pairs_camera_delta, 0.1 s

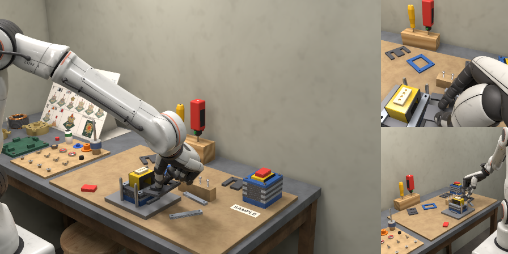R -78 155 1352, -36 73 58, 67 -23 71, 0, tips 19 53 177, 23 81 178, 9 64 89, -15 61 79, -31 60 72. Base. Camera 1496, -2 -94 -33

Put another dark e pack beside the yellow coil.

position x=-1 y=+4 z=+1 rotation rx=+0.3 ry=-1.3 rz=+0.4 thumb thumb_x=+4 thumb_y=+20 thumb_z=-7 index index_x=+3 index_y=-20 index_z=-7 middle middle_x=+0 middle_y=-1 middle_z=+1 ring ring_x=+0 ring_y=+0 ring_z=+0 little little_x=+1 little_y=-1 little_z=+0 | base forward=+0 left=+0 turn_left=+0.0
